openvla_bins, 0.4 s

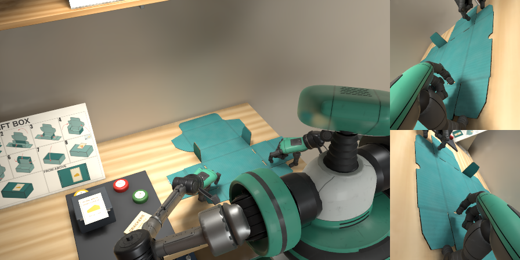R 335 131 1498, -21 68 70, -97 -23 -7, 41, tips 14 8 117, 15 86 118, 6 44 75, -10 40 67, -21 39 60. L 56 221 1401, 9 59 80, -55 70 -45, 42, tips 14 -8 117, 15 -86 119, 6 -44 74, -10 -40 66, -21 -39 59. Base. Camera 1912, -4 -79 -61

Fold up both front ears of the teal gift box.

124 129 127 128 128 128 111 128 128 128 128 128 128 128 128 128 128 128 128 128 128 128 132 127 129 128 128 128 111 129 127 128 128 128 128 128 128 128 128 128 128 128 128 128 128 128 128
